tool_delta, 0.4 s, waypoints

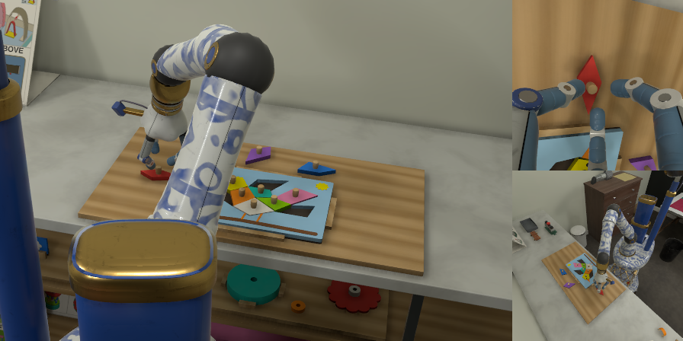R -155 780 1273, -14 95 28, 56 -16 81, 32, tips 0 -24 146, 21 12 146, -21 12 147. Base. Camera 1643, 3 53 85, 100 -6 0

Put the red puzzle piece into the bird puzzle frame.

R496497518500500500485t500505500i497498500m504498499 B500499500
